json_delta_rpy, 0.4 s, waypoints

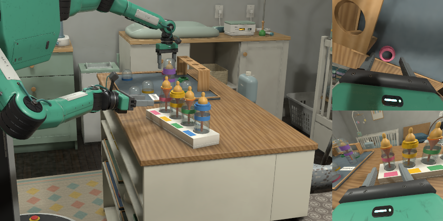R 502 145 926, 66 74 -14, 75 -67 1, 64. L 303 900 894, 0 0 -100, -65 -76 0, 72. Base. Camera 1116 -1316 1385, -33 90 -30, 94 35 1

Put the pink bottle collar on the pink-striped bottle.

{"right": {"position": {"x": 0.1, "y": 0.3, "z": -0.1}}, "left": {"position": {"x": -0.2, "y": 2.4, "z": -30.6}}}
